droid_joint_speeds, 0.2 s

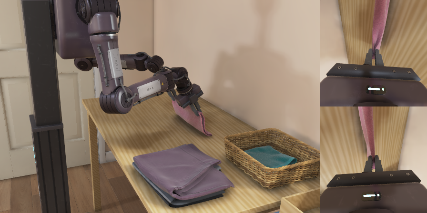R joints 2 12 -30 100 12 -69 -70, 523 -108 117, 51 0 -86, 86 0 51, 7. L joints 8 25 -32 101 -19 -67 -33, 525 133 116, 51 0 -86, -86 0 -51, 8. Torso joints 853. Base. Camera -202 -1309 623, 39 86 -33, 91 -41 1

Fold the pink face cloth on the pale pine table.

[-0.20, 0.30, -0.32, 0.09, 0.30, 0.38, 0.13, 0.95, -0.04, 0.46, -0.61, 0.15, 0.69, 0.31, 0.07, 0.95, 0.000, 0.000, 0.000, 0.00]
